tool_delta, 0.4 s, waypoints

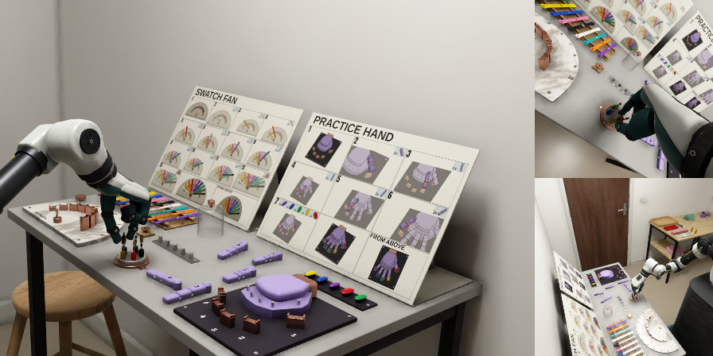R -248 449 1201, 0 100 0, 70 0 72, 5, tips 15 33 124, 16 60 125, 6 44 67, -10 41 59, -22 40 54. Base. Camera 509, 1 26 97, 100 -5 0

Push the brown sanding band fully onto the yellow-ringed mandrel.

R501500496500500500503t500499500i499502500m500501505r500499506l501498505 B500500500
